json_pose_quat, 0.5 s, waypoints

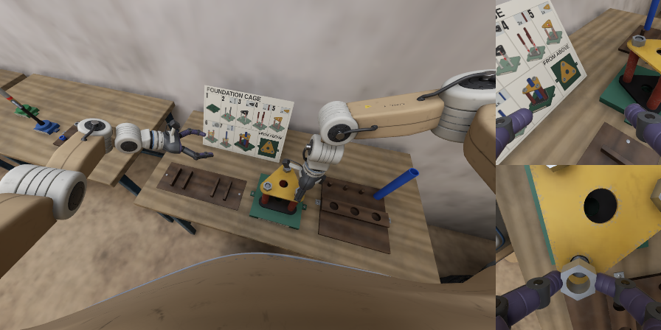R 334 -209 193, 0 1 -100, 82 -57 -1, 23, tips 0 -20 144, 0 20 144. L 522 109 253, 25 -83 -50, -96 -28 0, 83, tips 0 50 146, 0 -50 146. Base. Head -5 57. Camera 86 -6 774, 54 -5 -84, -9 -100 0
{"right": {"position": [0.334, -0.209, 0.193], "rotation": [0.003, -0.887, -0.462, 0.001], "gripper": 0.023, "thumb": [0.000, -0.020, 0.144], "index": [0.000, 0.020, 0.144]}, "left": {"position": [0.522, 0.109, 0.253], "rotation": [0.299, 0.694, -0.518, 0.400], "gripper": 0.083, "thumb": [0.000, 0.050, 0.146], "index": [0.000, -0.050, 0.146]}, "base": [0.000, 0.000, 0.000], "head": [-0.088, 0.996]}

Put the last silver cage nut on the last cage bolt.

{"right": {"position": [0.337, -0.211, 0.186], "gripper": 0.009, "thumb": [0.000, 0.006, 0.132], "index": [0.000, -0.017, 0.125]}, "head": [-0.089, 0.994]}
